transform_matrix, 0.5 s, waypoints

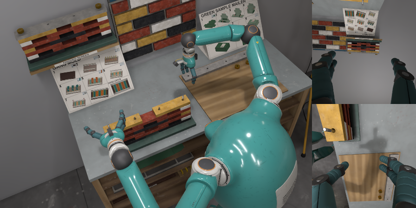R 456 -219 239, 0 0 -100, 90 -43 0, 72, tips 0 -45 145, 12 44 147, -12 44 146. L 433 348 460, 88 -41 -24, 42 91 0, 126, tips 0 75 145, 12 -74 147, -12 -74 147. Base. Camera -280 718 1421, 48 -44 -76, -75 -65 -10
right matrix: 0.429 0.903 0.000 0.456 0.903 -0.429 0.004 -0.219 0.004 -0.001 -1.000 0.239; gripper: 0.072; thumb: 0.000 -0.045 0.145; index: 0.012 0.044 0.147; middle: -0.012 0.044 0.146
left matrix: -0.221 0.421 0.880 0.433 0.101 0.907 -0.409 0.348 -0.970 -0.001 -0.243 0.460; gripper: 0.126; thumb: 0.000 0.075 0.145; index: 0.012 -0.074 0.147; middle: -0.012 -0.074 0.147
base: 0.000 0.000 0.000

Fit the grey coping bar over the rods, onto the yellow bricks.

right matrix: 0.430 0.903 0.001 0.483 0.903 -0.430 0.000 -0.402 0.000 0.001 -1.000 0.170; gripper: 0.073; thumb: 0.000 -0.046 0.145; middle: -0.012 0.045 0.146
left matrix: -0.221 0.421 0.880 0.433 0.101 0.907 -0.408 0.348 -0.970 -0.001 -0.243 0.460
